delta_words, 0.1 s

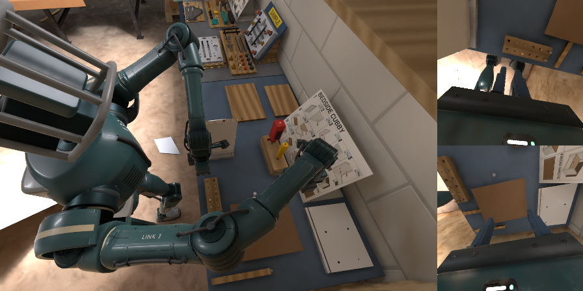R 240 618 227, 0 100 -4, 98 1 20, 70. L -53 697 329, 0 100 1, 16 1 -99, 18. Base. Camera 1712, 1 85 53, 100 -1 0

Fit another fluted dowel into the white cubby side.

R right 0 tipaway 0 L right 6 down 51 away 12 tipaway 0 B500500500
